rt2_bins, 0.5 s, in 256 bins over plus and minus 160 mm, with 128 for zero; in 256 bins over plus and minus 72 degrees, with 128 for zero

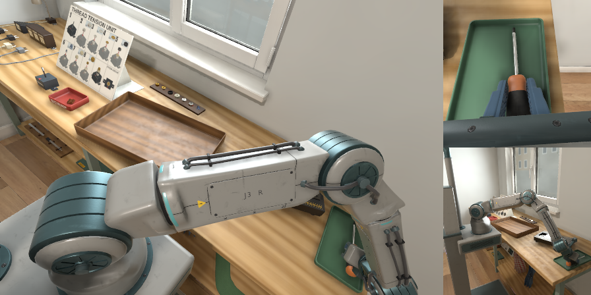R 536 -487 24, 70 7 -71, 9 -100 0, 27. Base. Camera 3 -196 662, 66 29 -69, 55 -81 18

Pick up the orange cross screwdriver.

0 131 141 171 118 134 138 255 128 128 128
